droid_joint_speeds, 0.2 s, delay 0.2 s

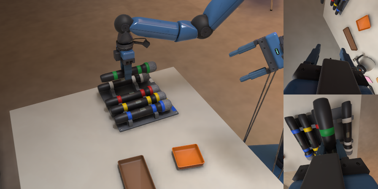R joints 21 37 70 2 -104 -10, 617 -411 132, 5 2 -100, -18 -98 -2, 35. L joints 0 13 143 34 -101 -131, 508 90 390, 66 -56 -50, -7 62 -78, 66. Torso joints 705. Base. Camera 1148 652 916, -39 -70 -60, -85 52 -5

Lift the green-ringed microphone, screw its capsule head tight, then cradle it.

[0.02, 0.02, -0.14, -0.01, 0.11, -0.02, 0.73, 0.00, 0.00, -0.01, 0.00, 0.00, 0.00, 0.29, 0.000, 0.000, 0.000, 0.00]
